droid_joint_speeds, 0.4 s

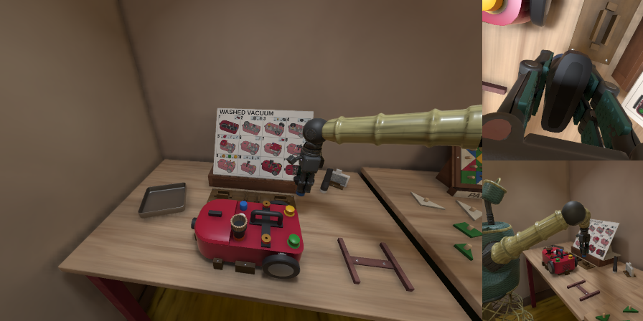R joints 122 27 60 101 -64 -72 -40, 728 -30 178, 0 1 -100, 98 21 0, 34. Torso joints 588. Base. Camera 135 29 624, 81 28 -52, 33 -94 0

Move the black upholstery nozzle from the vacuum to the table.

[-0.19, 0.12, -0.14, -0.13, -0.17, 0.12, -0.22, 0.78, -0.001, 0.000, 0.000, 0.000]
